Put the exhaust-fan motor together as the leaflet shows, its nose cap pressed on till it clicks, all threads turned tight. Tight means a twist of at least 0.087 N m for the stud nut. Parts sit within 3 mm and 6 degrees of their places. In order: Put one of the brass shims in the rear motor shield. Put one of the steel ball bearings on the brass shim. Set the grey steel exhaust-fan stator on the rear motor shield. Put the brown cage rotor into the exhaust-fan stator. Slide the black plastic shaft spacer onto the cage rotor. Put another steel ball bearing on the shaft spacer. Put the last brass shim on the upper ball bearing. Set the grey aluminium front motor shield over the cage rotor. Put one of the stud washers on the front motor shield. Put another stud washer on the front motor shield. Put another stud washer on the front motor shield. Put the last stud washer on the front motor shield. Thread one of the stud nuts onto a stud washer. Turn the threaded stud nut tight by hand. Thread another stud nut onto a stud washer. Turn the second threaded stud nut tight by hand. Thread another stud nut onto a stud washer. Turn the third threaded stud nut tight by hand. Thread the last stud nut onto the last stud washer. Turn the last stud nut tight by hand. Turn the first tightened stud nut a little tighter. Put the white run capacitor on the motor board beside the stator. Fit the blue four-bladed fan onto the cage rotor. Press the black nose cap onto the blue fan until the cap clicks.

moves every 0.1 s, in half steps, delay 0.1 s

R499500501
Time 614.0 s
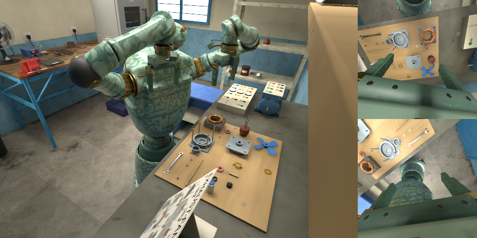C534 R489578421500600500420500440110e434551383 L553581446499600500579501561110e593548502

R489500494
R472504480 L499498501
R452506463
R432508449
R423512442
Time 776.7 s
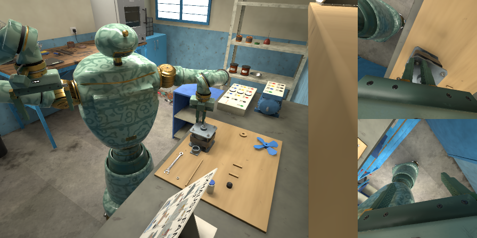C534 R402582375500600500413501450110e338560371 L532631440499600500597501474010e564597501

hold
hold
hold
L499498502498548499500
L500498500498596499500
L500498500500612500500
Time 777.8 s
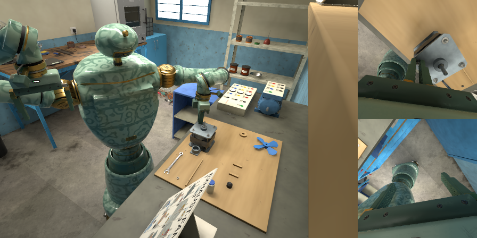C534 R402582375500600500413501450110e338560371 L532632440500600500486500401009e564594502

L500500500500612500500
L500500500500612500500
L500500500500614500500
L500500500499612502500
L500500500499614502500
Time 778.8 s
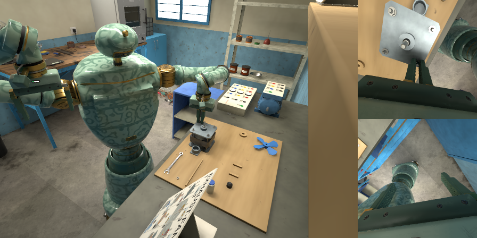C534 R402582375500600500413501450110e338560371 L532632440500600500412500547009e564591503

L500500500500544500500
L500500500500544500500
L500500500500544500500
L500500500500544500500
L500500500500544500500
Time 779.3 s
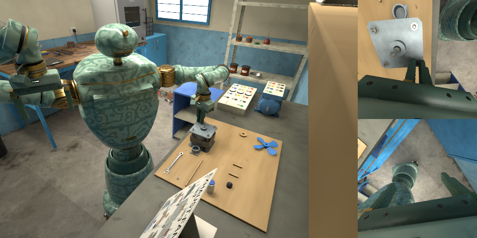C534 R402582375500600500413501450110e338560371 L532632440500600500439500579009e564591503

L500500500500544500500
L500500500500544500500
L500500500500544500500
L500500500500544500500
L500498500500544500500
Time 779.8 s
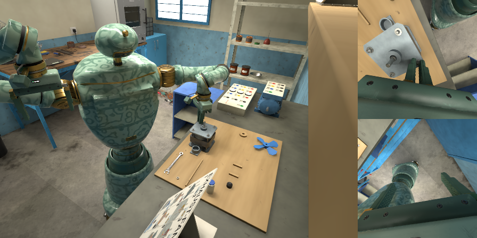C534 R402582375500600500413501450110e338560371 L532632440500600500478500597009e564590503

L500498500500544500500
L500498500500544500500
L500498500500544500500e500492503
L499498502500542500500
L499498502500532500500
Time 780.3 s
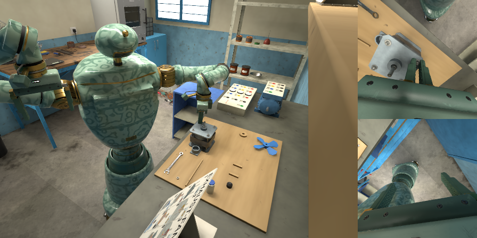C534 R402582375500600500413501450110e338560371 L532632440500600500519500598009e564589504

L499498502500520500500
L500498500500516500500
L500498500500516500500
L500498500500516500500
L499498502500516500500
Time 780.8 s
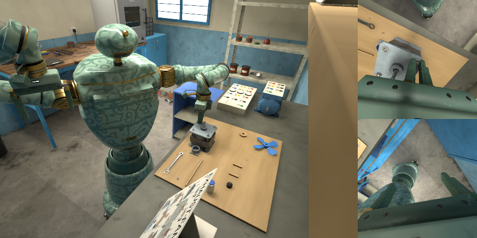C534 R402582375500600500413501450110e338560371 L532632440500600500535500594009e564589504

L499498502500516500500
L499498502500516500500
L499498502500516500500
L499498502500496500500
hold
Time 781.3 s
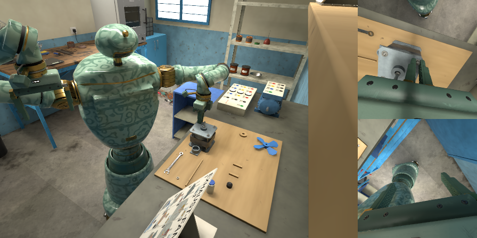C534 R403582375500600500413501450110e338560371 L532632440500600500543500590009e564589504

hold
L499498502500498500500
hold
L499498502500500500510
L499498502500500500508
L500500500
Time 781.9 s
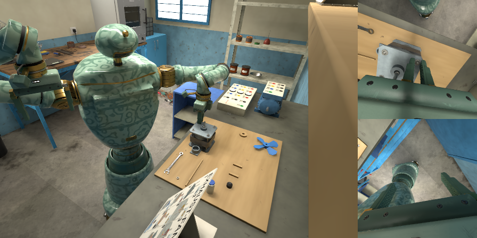C534 R402582375500600500413501450110e338560371 L532631440500600500541500591019e564589504

hold
hold
hold
L500466500
L498440496
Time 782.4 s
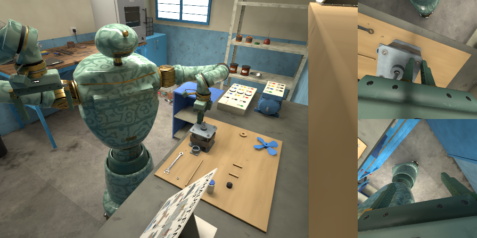C534 R403582375500600500413500450110e338560371 L532629440500600500541500591017e564588503

L488452473
L478478447500502500503
L469498425500504500500
L465510415500504500500
L465516415
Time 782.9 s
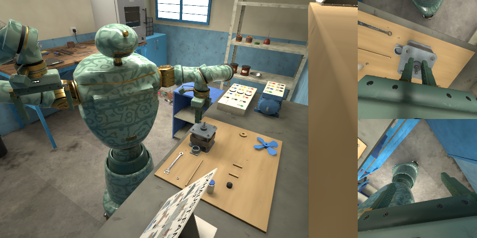C534 R403582374500600500413500450110e338560371 L525624423500600500543500590020e565585483

L465520415500504500500
L467528416
L466538417497504500500
L466542417497504500500
L467542419498504499500
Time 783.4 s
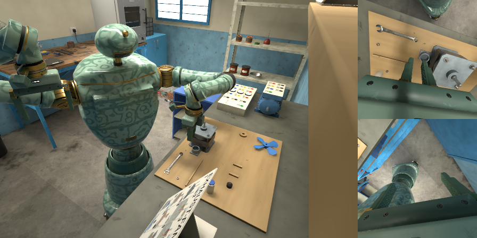C534 R403582375500600500413500450110e338560371 L516633399500600501546499589020e559588458

L466540417498504499500
L466542417497504500500
L467542416497504500500
L470542421
L475538438497502500500
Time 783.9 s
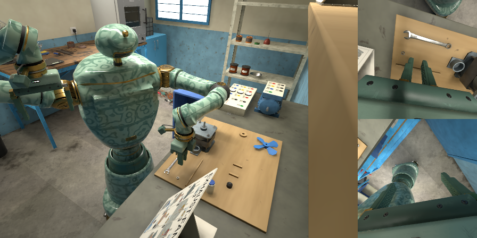C534 R402582374500600500413500450110e338560371 L507643379500600501549499587020e547593438

L482534458
L492520478
L498506493498502499500
hold
hold
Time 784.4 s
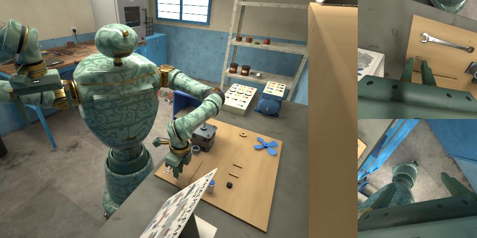C534 R402582375500600500413501450110e338560371 L505648373500600501550499587020e543595433

L502512501
L502524501
L502524501
L500518500497500500500
L499512502
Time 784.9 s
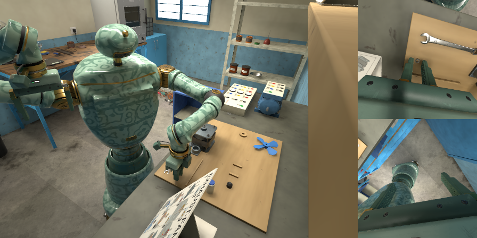C534 R402582374500600500413501450110e338560371 L505653373500600499550501587020e544598434

L499508502500500500500
hold
L500502500
L500500500500500500487
hold
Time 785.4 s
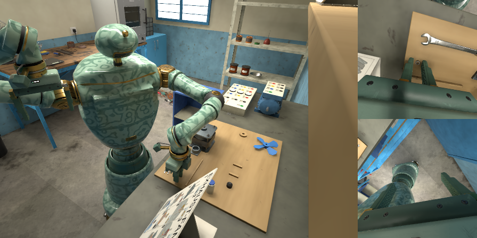C534 R402582375500600500413501450110e338560371 L505654373500600500550500587018e543599434

hold
hold
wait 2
L503476510500478500500e507498508
L505454519500454500500e513492513
L508458529500434500500e518496519
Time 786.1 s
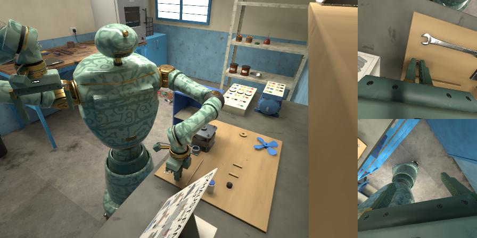C534 R402582374500600500413501450110e338560371 L506651374500600500539500592010e545598435

L510474533500418500500e520506523
L511480534500408500500e519512525
L511480534500408500500e517514524
L510480536500408500500
L510480536500408500500
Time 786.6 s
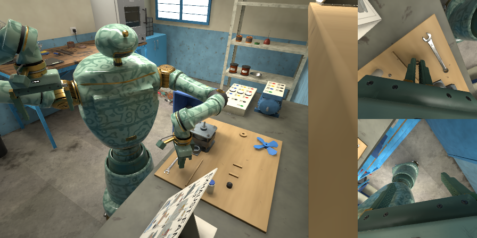C534 R402582375500600500413501450110e338560371 L508643383500600499461501592010e550601442

L511482534500410500500
L511482534502408501500e516500525
L510480536502408501500e518490526
L510480536500408500500e518490526
L510480536500408500500e516492525
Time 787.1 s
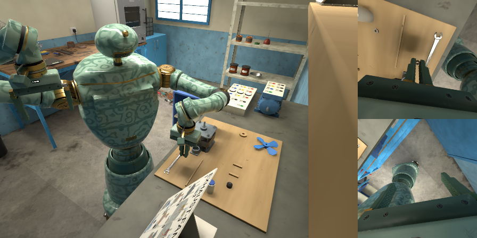C534 R402582375500600500413501450110e338560371 L512638393500600500404500528010e555601449

L511480534500410500500e515490527
L511480534500408500500e515490527
L510480536502408501500e515488527
L510480536502410501500e513486525
L511480534500408500500e512490527
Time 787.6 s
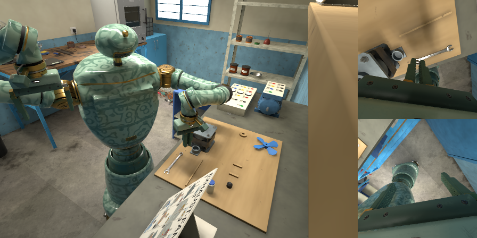C534 R402582375500600500413501450110e338560371 L515633402500600499417499444010e559598457

L511480534500406500500e510490526
L512480537502408501500e511492529
L512480537502408501500e511488531
L511480534500408500500e511488531
L511480534500408500500e509488530
